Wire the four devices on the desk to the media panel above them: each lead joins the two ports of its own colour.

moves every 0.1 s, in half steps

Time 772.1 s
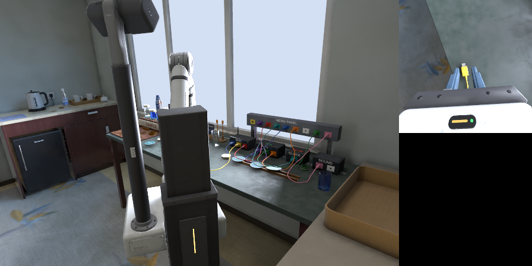C517 R468641592477585547590500544029e476509522

hold
hold
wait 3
R497520500500492500500
R496540501500486500500
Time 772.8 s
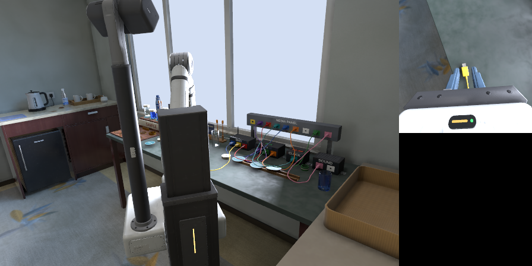C517 R468642592476585547589500546029e476509523

R497552502498486501500
R497548502500490500500
R499538498
R499528498
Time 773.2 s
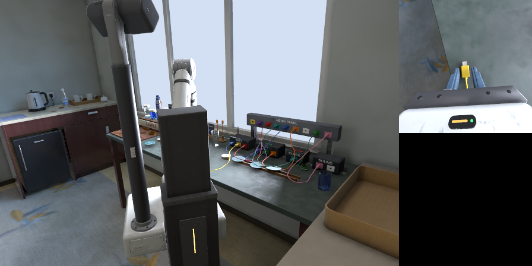C517 R467652593472585545585500553029e478516532

R500514500
hold
hold
R500500497500500500481
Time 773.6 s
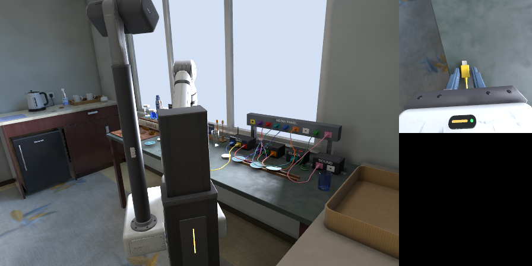C517 R467654593472585545585500553029e479517533

hold
R500500500
hold
hold
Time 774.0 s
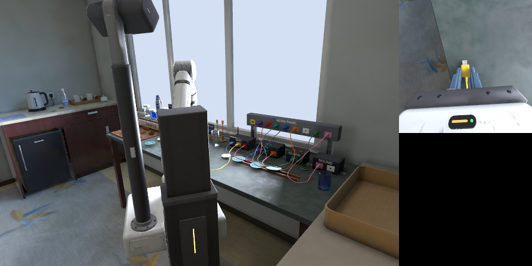C517 R467654593472585545585500553019e479517533

hold
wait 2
R503472500500504500500
R507444502500508500500
R513414507497518500500
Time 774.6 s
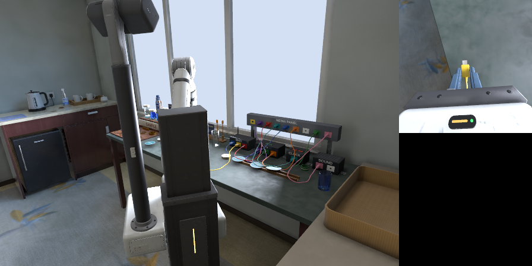C517 R468646593474585546587500549019e478513529

R520404510496526498500
R524408514495528497500
R528424513495524497500
R533436520494524499500
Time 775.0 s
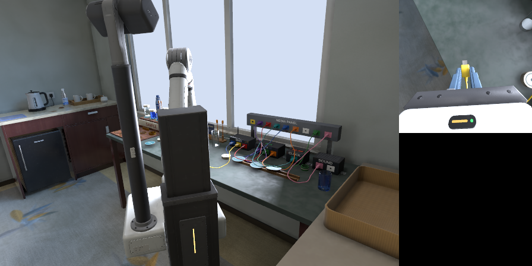C517 R473629596484587547594500533019e475505514

R558452528494528499500
R583466541493532498500
R602478549493534498500
R606482551494534499500
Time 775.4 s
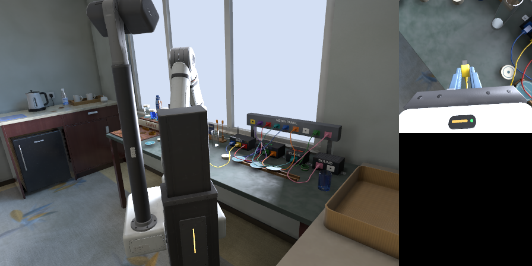C517 R490622604494589545599500512019e478504512

R605484549499534498500
R605484549500534500500
R604484551500534500500
R605482549500536500500
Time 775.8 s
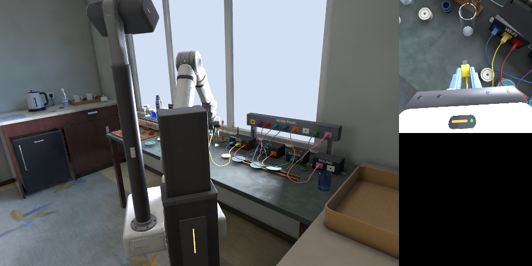C517 R512619614505589544599500489019e485508518

R605482549502534499500
R604482551502534499500
R604482551502534499500
R604482551502534499500
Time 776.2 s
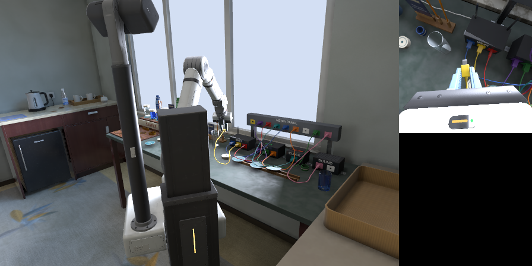C517 R533616624516589542594500465019e492513525

R605482549503534498500
R605482549505534496500
R602482549506534495500
R602482549509534495500
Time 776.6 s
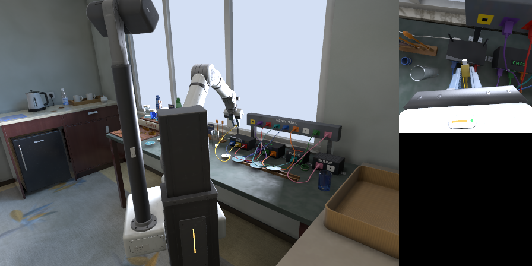C517 R554612634527588540583500444019e499522533

R594484545509530495500
R582488540506526495500
R561502529503522495500
R540516519502518496500
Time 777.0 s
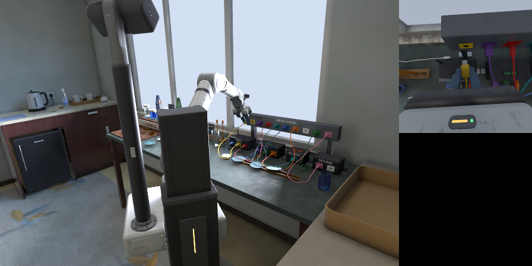C517 R570611641537585537572500430019e506532540

R520516510502512499500
hold
hold
hold
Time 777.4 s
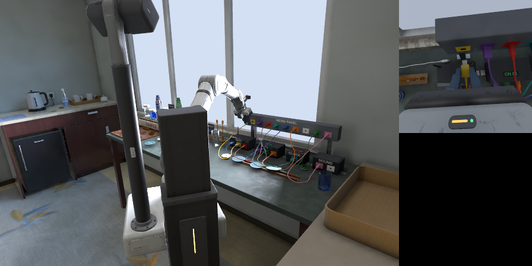C517 R571613641538585536569500427019e507535542

hold
hold
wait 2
R507500509
R516500518
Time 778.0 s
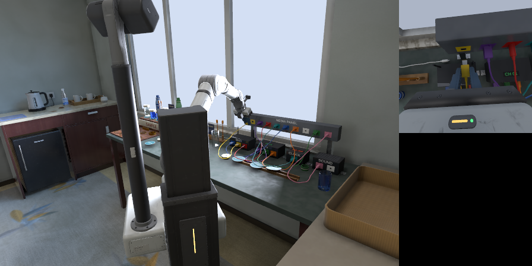C517 R572612642538585536569500428019e507535542

R520502522
R520500520
R518498516
R517498515
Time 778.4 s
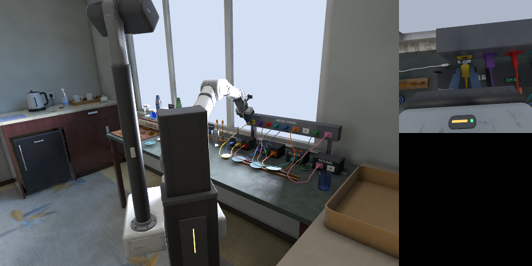C517 R576613646538585536569500428019e510541546

R516500513
R513500513
R514502514
R514502514502500499500
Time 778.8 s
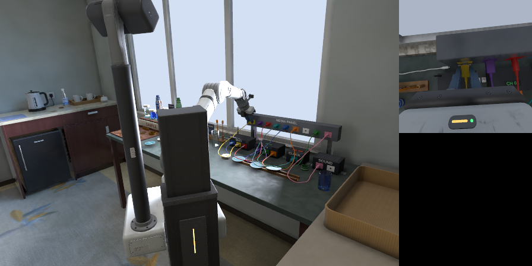C517 R578612648538585536569500427019e511545548

R519502518505498496500
R520504520
hold
hold
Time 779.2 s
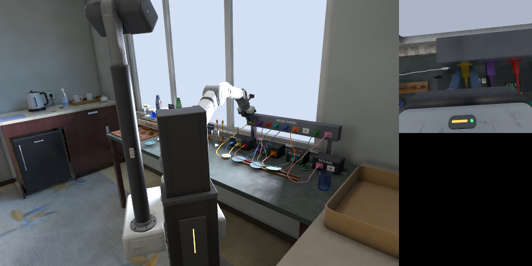C517 R579612649538586536569500427019e512547549

hold
hold
hold
hold
hold
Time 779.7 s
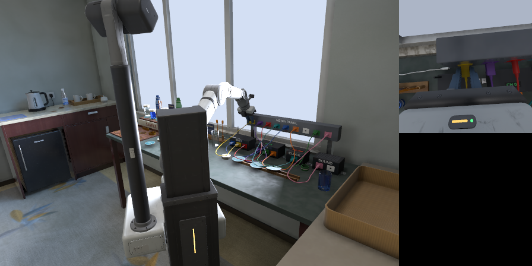C517 R579612649538586536569500428019e512547549

R508502507
R499500498505500496510
R498500497
hold
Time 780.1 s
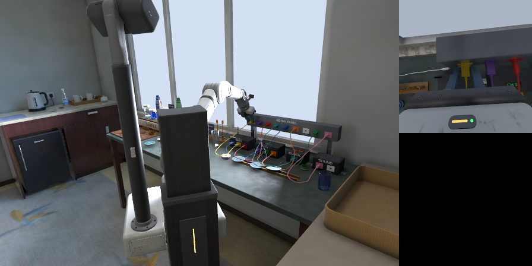C517 R578613649539584537569500427029e511545547

R499498498
R499494498
R492474493
R488456484500502500500
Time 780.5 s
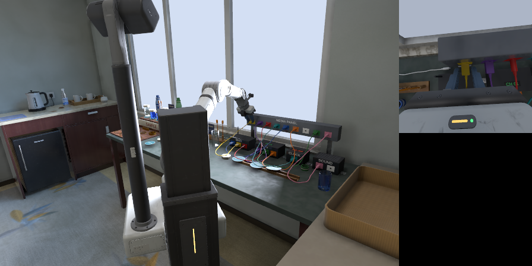C517 R577609648539584537569500427029e511543547

R481450466498514501500
R477460452497526502493
R475472443497534502500
R477482442497536502500
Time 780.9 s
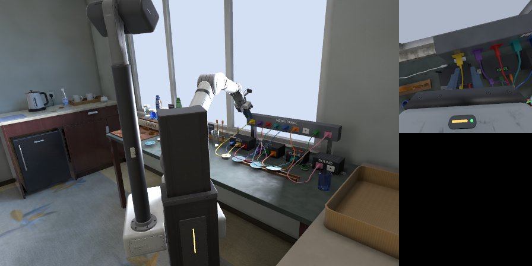C517 R573602638544585529555500416022e506533541

R479488440498538504500
R480488442498536504500
R481488446498534504500
R482490451498530504500
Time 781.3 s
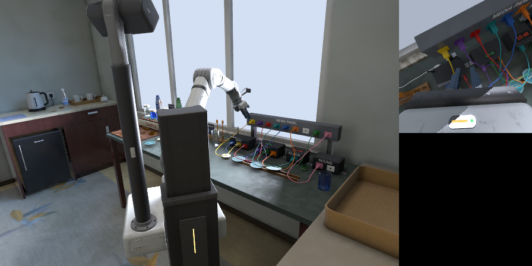C517 R569600627547587517532500405022e502526537

R483494460498526504500
R487494467498522504500
R492496481
hold
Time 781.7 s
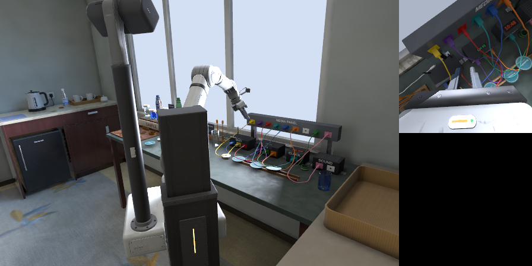C517 R566599621547588510521500402022e500523535

hold
hold
R500496500
R500488500e500490500
R500474500e500476500
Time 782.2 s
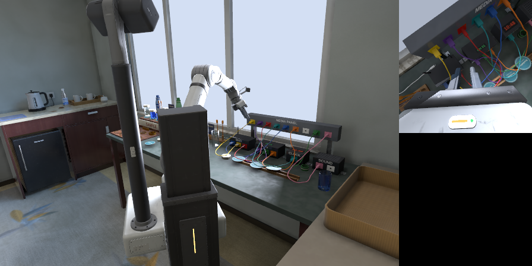C517 R566597621547588510521500402022e500523535

R500460500e500462500
R502450499e500456500
R500446500e500454500
R500448500e500454500
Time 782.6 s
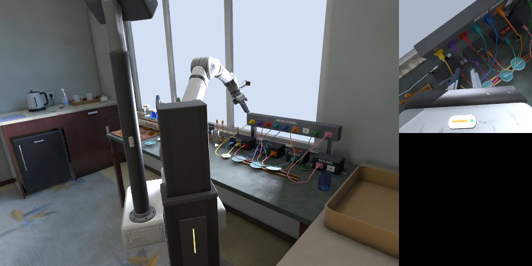C517 R566587621547588510521500402022e500515534

R500454500e498456501
R500460500e500458500
R502460499e500458500
R500458500e498458501
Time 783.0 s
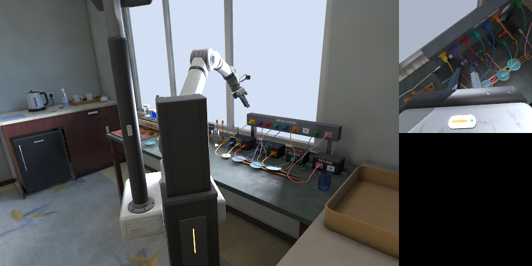C517 R567579621547588510521500402022e500506534

R500454500e498456501
R500456500e498456501
R500456500e500456500
R499460498e498458501
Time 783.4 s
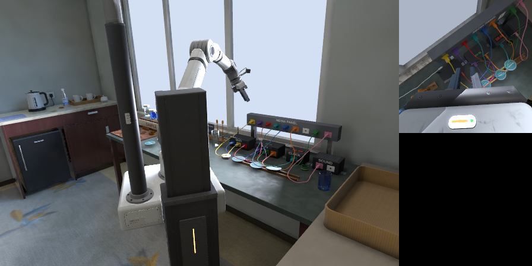C517 R567570621547588510521500402022e500497534

R500458500e498458501
R500458500e498458501
R502460499e501458502
R500470497e500460503
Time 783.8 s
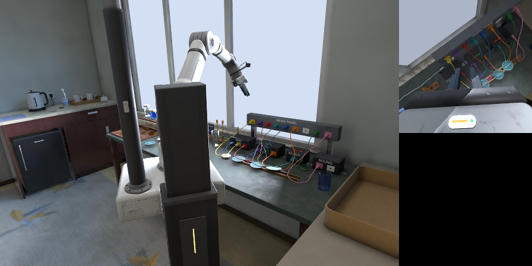C517 R567561621547588510521500402022e500488534

R500484500e500474503
hold
R500500500
hold
